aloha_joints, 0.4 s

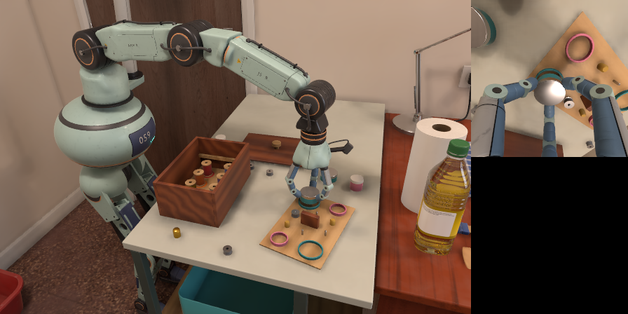R joints 12 72 35 0 67 80, 676 -155 844, 0 -2 -100, -4 -100 2, 43, tips 0 -28 146, 25 15 146, -27 15 146. Torso joints 303. Base. Camera 794 -932 1426, -33 79 -52, 94 34 -7
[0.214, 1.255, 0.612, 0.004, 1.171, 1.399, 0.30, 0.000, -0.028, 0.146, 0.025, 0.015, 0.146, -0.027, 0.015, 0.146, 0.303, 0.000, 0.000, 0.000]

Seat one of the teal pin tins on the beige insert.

[0.213, 1.275, 0.608, 0.004, 1.152, 1.400, 0.19, 0.000, -0.017, 0.142, 0.011, 0.006, 0.140, -0.013, 0.007, 0.141, 0.303, 0.000, 0.000, 0.000]
